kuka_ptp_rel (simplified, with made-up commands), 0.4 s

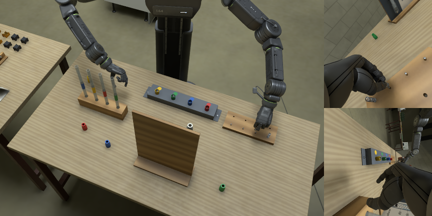R joints 75 77 -109 117 116 -22 -106, 420 -233 112, 53 12 -84, -22 98 0, 26, tips 13 13 104, 12 66 105, 6 37 62, -8 34 56, -18 33 50. L joints 38 57 -43 68 80 -45 -23, 577 433 78, 0 0 -100, -95 31 0, 2, tips 13 -30 104, 20 -42 105, 5 -47 106, -8 -33 52, -18 -33 47. Torso joints 809. Base. Camera 1362 63 1287, -57 -5 -82, -9 100 0

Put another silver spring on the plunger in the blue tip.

R: PTP_REL {A1 -0.12, A2 -0.16, A3 0.00, A4 -0.18, A5 0.13, A6 0.08, A7 -0.16}
R: GRIP(25.6)
L: PTP_REL {A1 -2.90, A2 4.58, A3 -3.32, A4 20.66, A5 -11.15, A6 0.22, A7 19.83}
L: GRIP(0.0)
L: SET_ring({ring_x 0.1, ring_y -0.4, ring_z -1.5})
L: SET_little({little_x -0.2, little_y -1.0, little_z -0.8})
SET_torso({t1 0.8})
